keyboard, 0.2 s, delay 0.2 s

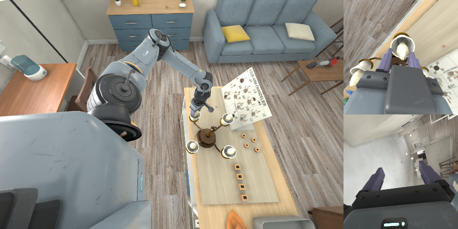R 453 243 -420, 98 -18 3, 16 95 26, 94. L 165 784 416, 1 100 1, 80 -1 60, 46. Base. Head 85 63. Camera 1803, 0 89 45, 100 0 0

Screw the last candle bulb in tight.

L> a20 r19 s15 i5 l8
